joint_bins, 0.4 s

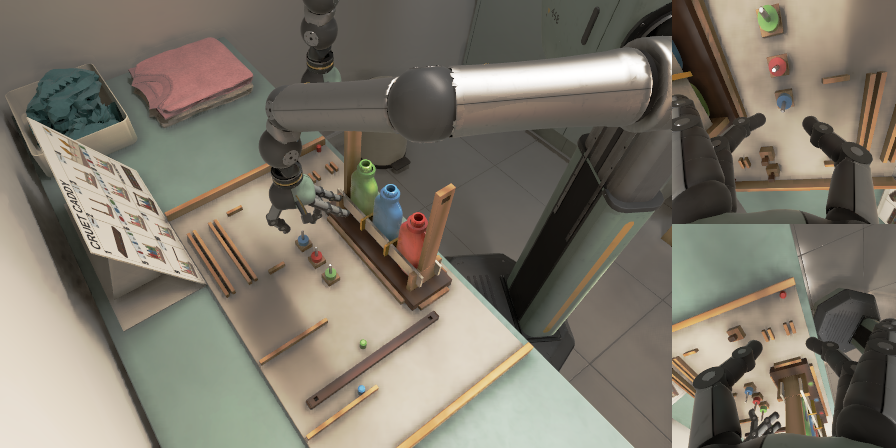R joints 97 32 -118 94 -64 4 -45, 551 -196 155, 1 1 -100, -96 -28 -1, 51, tips 0 -35 145, 23 100 132, 0 34 147, -23 102 129. L joints 90 3 -126 57 -60 23 -15, 615 75 101, -8 -2 -100, 96 28 -8, 43, tips 0 31 145, 23 -100 132, 0 -29 147, -23 -100 132. Torso joints 844. Base. Camera 569 718 949, -3 -60 -80, -100 7 -1

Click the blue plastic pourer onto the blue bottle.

128 128 128 128 128 128 128 104 128 128 128 128 128 128 128 128 128 128 128 128 114 123 124 113 136 127 124 67 128 125 128 128 129 129 128 132 127 128 130 130 128 128 128 128
